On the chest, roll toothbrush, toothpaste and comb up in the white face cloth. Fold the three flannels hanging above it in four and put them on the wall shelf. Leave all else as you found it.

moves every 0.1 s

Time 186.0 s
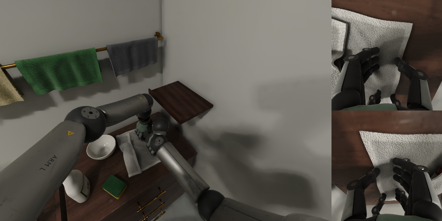C542 R491671359489598514417499444029t500475645i523522646m500522647r477522647e542631278 L473671385494599515583496556033t500526645i523475647m500475647r477476646e451568312 E492542

L501504497
R502506499i500502502 Lr500498501
L501503498
Lr500497502
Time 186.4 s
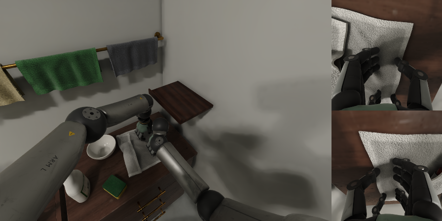C542 R491671359489598514417498444029t500475645i523522646m500522647r477522647e542631279 L473671385494599515583497556033t500526645i523475647m500475647r477477645e451568312 E492542

Ri500503502 Lr500496502
hold
hold
R501505498i500503503 L500504497r500495502
L499504497500500501500
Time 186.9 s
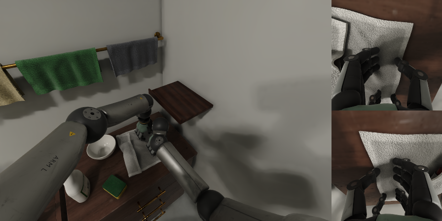C542 R491671359489598513417498444029t500476645i523522646m500522647r477522647e542631279 L473671385494599515583497556033t500526645i523475647m500475647r477477646e451568312 E492542

L498504496499500502500r500494503
R501505498i500504503 L497503495499500502500
R500505498 L497503495499500502500r500492503
Ri500505502 L497503496r500491503
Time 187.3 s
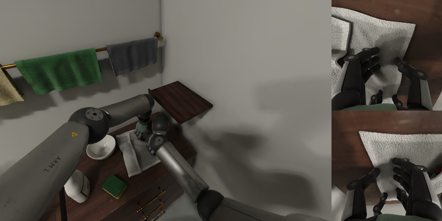C542 R491670359489598513417498444029t500476645i523521647m500522647r477522647e542631279 L472671384491599513583500556033t500526645i523475647m500475647r477478646e453569312 E492542

Lr500490503
hold
Ri500506502 Lr500489503
hold
Ri500507503 Lr500489502
L499504498r500489502
Lr500489502
Ri500508503
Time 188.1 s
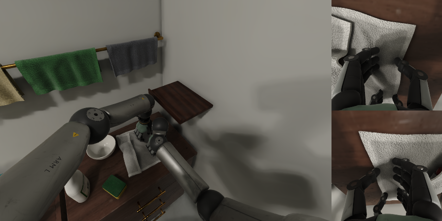C542 R491670359489598514417498444029t500476645i523521646m500522647r477522647e542631279 L472671384491599513583501556033t500526645i523475647m500475647r477475647e453569312 E492542

Rt500502500i500502502m500498500r500498500 Lt500498500i500502500m500502500r500497501
Rt500506500i500496501m500495500r500495500 Lt500495500i500505500m500505500r500504501
Ri500496500r500495500 Li500505500r500504500
Rt500506500i500495500m500495500r500495500 Lt500495500i500505500m500505500r500504500
Rt500506500i500501500m500495500r500495500 Lt500495500i500505500m500505500r500504500
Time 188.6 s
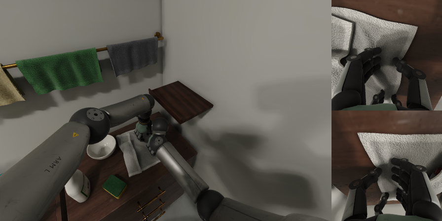C542 R491671359489598513417498444019t500481645i523518646m500518647r477517647e542631279 L472671384490599512583501556024t500522645i523480647m500480647r477478646e453569312 E492542

Rt500506500m500495500r500495500 Lt500495500i500505500m500505500
Rt500506500m500495500r500495500 Lt500495500i500506500m500505500
Rt500506500i500502501m500495500r500495500 Lt500495500i500506500m500505500r500503501
Rt500506500i500502502m500495500r500495500 Lt500495500i500506500m500505500r500503501
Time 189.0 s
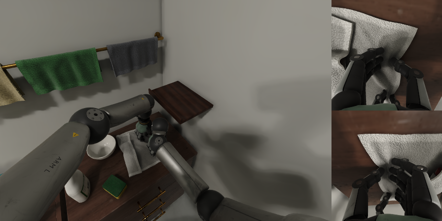C542 R491671359489598514417498444008t500487645i523519645m500513647r477512647e542631279 L471672384490599512583501556014t500517645i523486647m500485647r477480646e453569312 E492542

Rt500506500m500494500r500494500 Lt500495500i500506500m500505500r500498501
Rt500506500m500494500r500494500 Lt500495500i500506500m500506500
Rt500506499i500502501m500493499r500494499 Lt500495500i500506500m500506500
Rt500507499m500492499r500494500 Lt500495500i500506500m500506500
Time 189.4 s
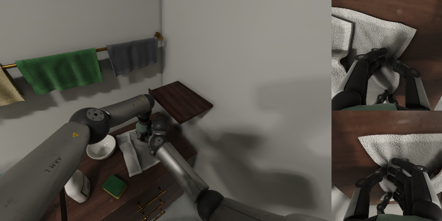C542 R491671359489598514417498444001t500491646i523520646m500510648r477506647e542631279 L471671384490599513583501556003t500512645i523493647m500491647r477480646e453569312 E492542

Rt500504498i500501501m500495498r500499499 Lt500495500i500506499m500507499
Rt500507497i500499501m500493497r500498499 L501503499500500500500t500494500i500505500m500508499
Rt500510495i500496500m500491496r500496498 Lt500497498i500501499m500504498
Rt500510495 Lt500492497i500503499m500507497r500502500
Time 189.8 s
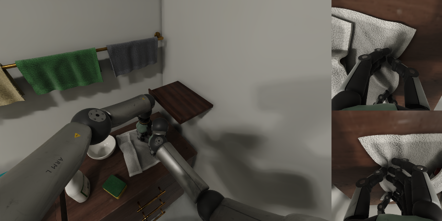C542 R491671359489598514417499444000t500493646i523519646m500510648r477503646e542631279 L472671384490599512583501556002t500511647i523499647m500491649r477479646e454569312 E492542

Lt500489495i500504498m500510496r500504500
Rt500509496
hold
hold
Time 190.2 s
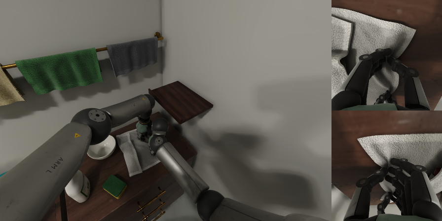C542 R491671359489598514417499444000t500494645i523517645m500510648r477501646e542631279 L472672384490599512583501556002t500510646i523502645m500491648r477482645e454569312 E492542

Lr500502500
hold
hold
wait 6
R501502499501500500500 L500500498501500499500
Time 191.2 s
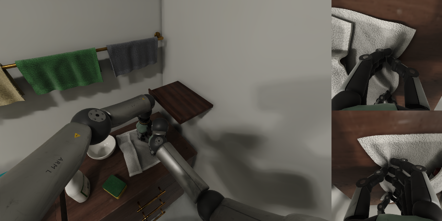C542 R491671359489598514417499444000t500494645i523517645m500510648r477501646e542631279 L472672384490599512583501556002t500510646i523502645m500491648r477483645e454569312 E492542

R501499499503500499500 L500498499502500497500
R501495500505500499500 L500495500503500495500
R502492500506500499500 L501491501504500494500
R504492501507500499500 L503491501505500493500
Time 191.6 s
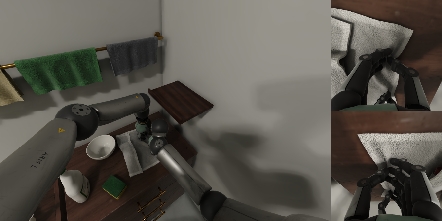C542 R491669358490598520417503444000t500497644i523516646m500509648r477500645e545632278 L472669384496599516583494556001t500510646i523502645m500491648r477484645e444565312 E492542

R506494502508500499500 L506493501505500493500
R507496503508500499500 L508494502505500493500
R509496504507500499500 L509495504505500492500
R510496505506499499500t500504498 L510497505505500492500
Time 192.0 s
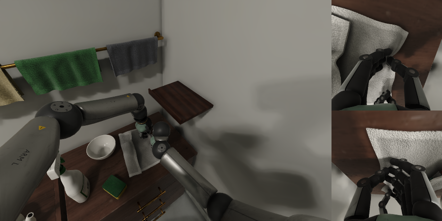C542 R494667360492595531417510445000t500497644i523516646m500510648r477500645e551633277 L475667386507597524581481555001t500510646i523502645m500491648r477484645e434564312 E492542

R510498505505499499500 L510498505504500493500
R510499505504500499500 L510498506504500494500
R509499505504500499500t500501500i500502501m500493498r500502501 L510498505504500495500
R508499504504500499500t500499500m500494498 L508499504503500496500
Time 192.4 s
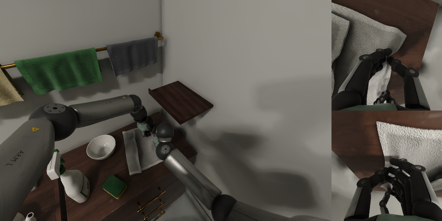C542 R499667363493593537418515445000t500497644i523516646m500510648r477500645e554634276 L480666389516594530579470553001t500510646i523502645m500491648r477484645e431565311 E492542

R506499502 L506499503502500497500
Ri500501500
Rt500501499r500501500
hold
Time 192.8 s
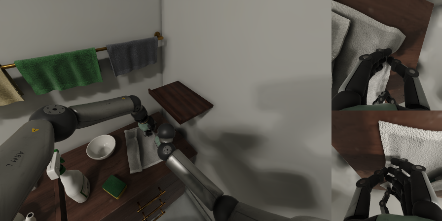C542 R500666364493592538418517445000t500495644i523518646m500509648r477502646e555634275 L481666390518593531578467553001t500510646i523502645m500491648r477484645e431566311 E492542

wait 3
L500500499
hold
hold
L500499499
hold
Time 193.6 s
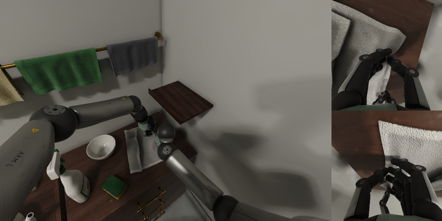C542 R500666364493592538418517445000t500495644i523518646m500509648r477502646e555634275 L481667390518593531578467553001t500510646i523502645m500491648r477484645e431566311 E492542

Rt500501499m500496498
R499499499t500494500i500503500m500502499r500506501
R499499499498500500500t500483501i500507500m500512499r500517501
R498499498496500500500t500477501i500509500m500514499r500523500
R497500497495500500500t500479501m500517500r500520500
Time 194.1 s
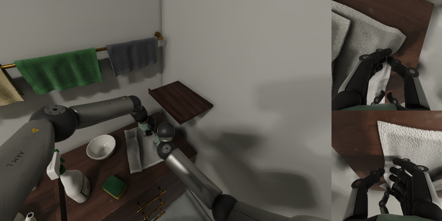C542 R499666364493593536418515445017t500483645i523524646m500517647r477516647e554634276 L481667390518593531578467553001t500510646i523502645m500491648r477484645e431566311 E492542

R497500497495501500500t500487500m500512500
R497500497495501500500i500502500
R497500497495501500500
R496500497494500501500m500500499
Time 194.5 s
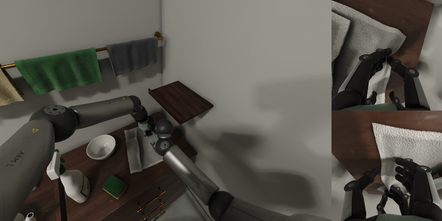C542 R498667363494596528417511445041t500470645i523528646m500528647r477528647e551632278 L481667390518593531578467553001t500510646i523502645m500491648r477484645e431566311 E492542

R496500497494500501500
R497501497495500500500
R497501497495500500500
R496500497495501501500t500501500
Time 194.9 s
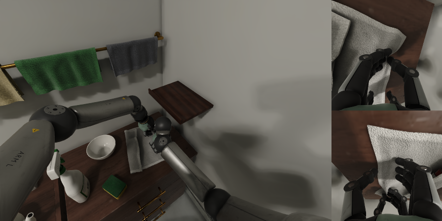C542 R496668362493598520417505444040t500470645i523528646m500528646r477528647e548631280 L481667390518593531578467553001t500510646i523502645m500491648r477484645e431566311 E492542

R497501497494501501500
R497502498494500501500
R498504498496500500500
R500504499497500500500
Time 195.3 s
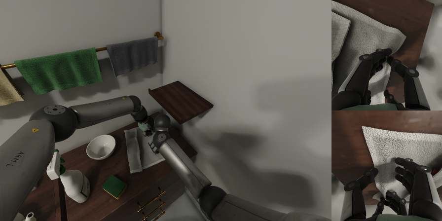C542 R495669361492599512417500445039t500470645i523528646m500528646r477528647e544630281 L481667390518593531578467553001t500510646i523502645m500491648r477484645e431566311 E492542

R500504499
R500504499499500500500
R501504499
R501503499
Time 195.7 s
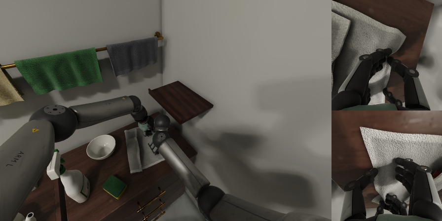C542 R495671361492599510417499444039t500471645i523527646m500528646r477528647e543629281 L481667390518593531578467553001t500510646i523502645m500491648r477484645e431566311 E492542

Ri500501501
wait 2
Rt500503500i500498501m500497500r500496500
Rt500505500i500497501m500496500r500495500
Ri500496501r500495500
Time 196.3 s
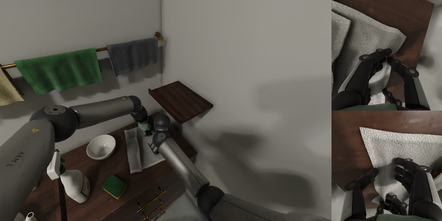C542 R495671361492599509417498444035t500472645i523527646m500526646r477525647e542629281 L481667390518593531578467553001t500510646i523502645m500491648r477484645e431566311 E492542

Rt500505500m500496500r500495500
Rt500505500i500496500m500496500r500495500
Ri500496500m500496500r500495500
Rt500505500i500496500m500496500r500495500
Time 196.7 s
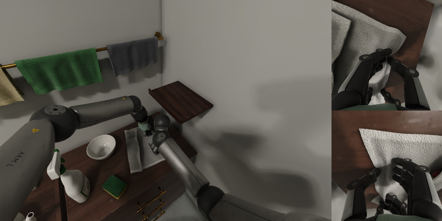C542 R495671361492599509417498445027t500477645i523525646m500522646r477520647e542629281 L481667390518593531578467553001t500510646i523502645m500491648r477484645e431566311 E492542

Rt500504500m500496500r500495500
Rt500504501i500496501m500496501r500495500
Rt500504501m500496501r500495500
Rt500505500i500496501m500495500r500495500
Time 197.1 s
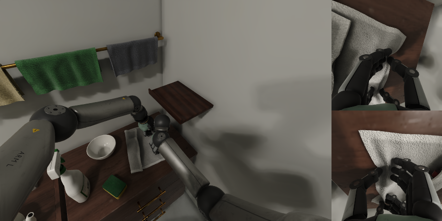C542 R495671361492599509417498445018t500482645i523523646m500517647r477514647e542629281 L481667390518593531578467553001t500510646i523502645m500491648r477484645e431566311 E492542

Rt500506500i500501500m500494500r500494500
Rt500506500m500494500r500494500
Rt500506499m500494499r500494499
Rt500506499m500493499r500494499
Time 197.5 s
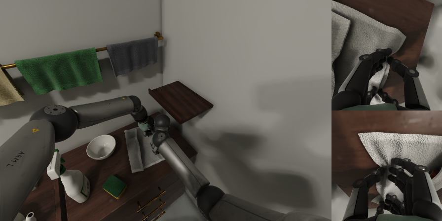C542 R495671361492599509417498445007t500487645i523523646m500512647r477508647e542629281 L481667390518593531578467553001t500510646i523502645m500491648r477484645e431566311 E492542

Rt500506500i500501501m500493500r500494500
Rt500505500m500493499r500495500
Rt500506500m500497499r500495500
Rt500505498i500499501m500494498r500498499
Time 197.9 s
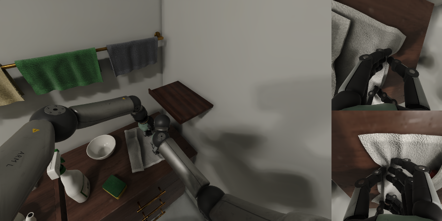C542 R495671361492599510417498444003t500490646i523523646m500511649r477503647e543629281 L481667390518593531578467553001t500510646i523502645m500491648r477484645e431566311 E492542

Rt500511495i500496499m500490496r500495497
Rt500516492i500492499m500486495r500492496
Rt500517491i500492498
Rm500486495
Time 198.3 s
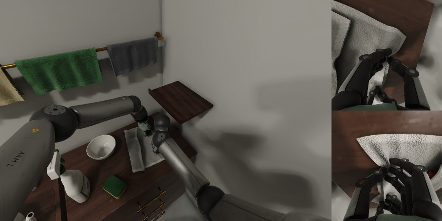C542 R495671361492599510417499444001t500492645i523518645m500511648r477499645e543629281 L481667390518593531578467553001t500510646i523502645m500491648r477484645e431566311 E492542

hold
hold
Ri500499500
hold
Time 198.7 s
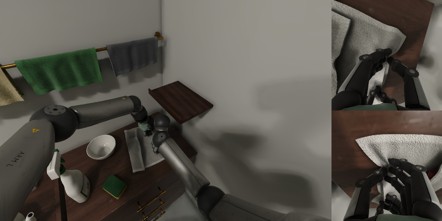C542 R495671361492599510417499444001t500492645i523516644m500511648r477499645e543629281 L481667390518593531578467553001t500510646i523502645m500491648r477484645e431566311 E492542

hold
Rr500495498
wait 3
Rm500485495
hold
hold
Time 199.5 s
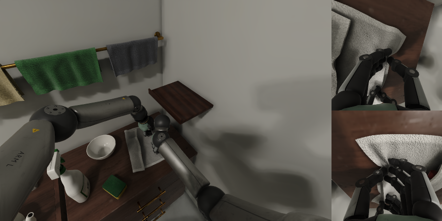C542 R495671361492599510417499444001t500492645i523516644m500511648r477498645e543629281 L481667390518593531578467553001t500510646i523502645m500491648r477484645e431566311 E492542

R502501499501500500500
R502499499503500500500
R503497500505500501500
R504495500507500501500
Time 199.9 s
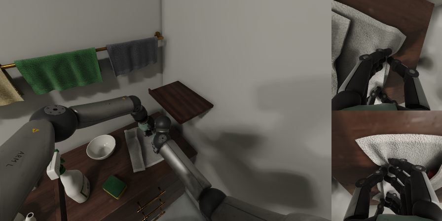C542 R495670361491599513417500444001t500493645i523515644m500511649r477498645e544630280 L481667390518593531578467553001t500510646i523502645m500491648r477484645e431566311 E492542

R505494500508500501500
R505494501508500501500m500485494
R506495502508500501500
R507496503508500501500
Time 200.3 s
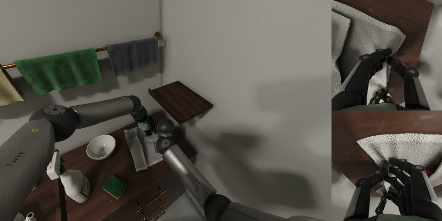C542 R498668363489596526417506444001t500493645i523515644m500511649r477498645e548633276 L481666390518593531578467553001t500510646i523502645m500491648r477484645e431566311 E492542

R509497503507500501500 L501499500501500499500
R511497505507500500500 L503499500502500498500
R511498506507499500500 L503500501502500498500
R511498506506499500500e498502493 L504500502502500497500
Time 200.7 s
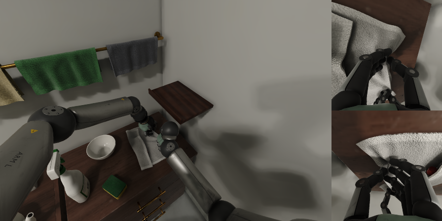C542 R502667366488593536418511444001t500493645i523515644m500511649r477498645e551635272 L482667391521592533577464552001t500510646i523502645m500491648r477484645e430566311 E492542

R511498505506500500500e497502493 L506499503503500495500
R511498505506500500500 L507499504504500494500
R512499505505500500500 L508500504504501494500
R512499505505500499500 L509500505504500494500
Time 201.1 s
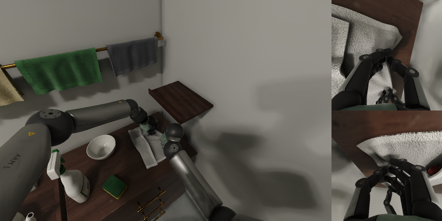C542 R507667368488589543418515445001t500493645i523515644m500511649r477498646e550636268 L486667393529588538574455550001t500510646i523502645m500491648r477484645e427569310 E492542

R512499506505500499500 L510499506505500494500
R512499506505499499500 L511499506505500493500
R511499505505499499500 L511500505504500493500
R511499505505500499500 L510500506504501493500
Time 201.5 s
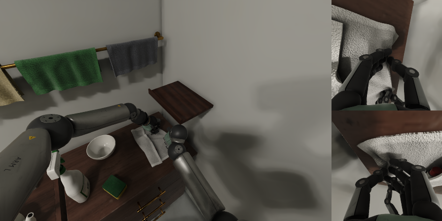C542 R512667372489586549419521445001t500493645i523515644m500511649r477498646e551637265 L491667397537582543569445547001t500510646i523502645m500491648r477484645e426572309 E492542

R511499506505500499500 L511499506504501494500
R511499505505499499500 L510499506504500494500
R511499505504499499500 L509499505503500495500
R510499505504500499500 L508500503502500496500
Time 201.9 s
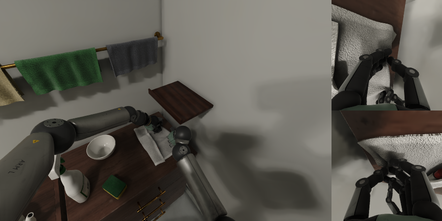C542 R516667375489583555420525446000t500494645i523515644m500512649r477495644e551638262 L495667400543577547565437543001t500510646i523502645m500491648r477484645e427576308 E492542

R508499504503500499500 L507499503502500497500
R506499503 L505499502502501497500
R503499501502500500500
hold
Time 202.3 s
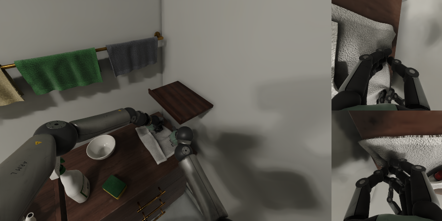C542 R518667376490581557420527447000t500494645i523515644m500512649r477494643e550638260 L496667401546575548563434542001t500510646i523502645m500491648r477484645e427578308 E492542

hold
R500498500500500500500
hold
hold
